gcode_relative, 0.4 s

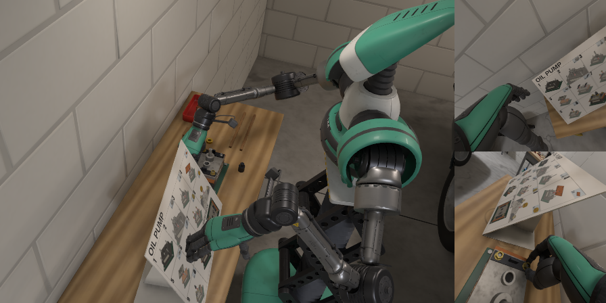R 490 -49 84, -1 -1 -100, 37 93 -1, 0, tips 10 37 122, 17 59 124, 6 43 66, -10 40 59, -21 40 54. L 373 465 342, 0 0 -100, -100 0 0, 96, tips 15 12 123, 21 -106 124, 4 -106 125, -13 -107 122, -28 -104 102. Base. Camera 390 1023 1132, 0 -74 -67, -99 -9 11

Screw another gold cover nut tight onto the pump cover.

T1 G91 G1 X0.6 Y1.7 Z-0.8 A0.1 B0.3 C-47.1 S0.0
T1 M100 (index) -1.0 0.4 1.0
T1 M100 (middle) 0.1 1.1 -2.1
T1 M100 (ring) 0.1 0.9 -1.5
T1 M100 (little) -0.4 1.1 -1.2
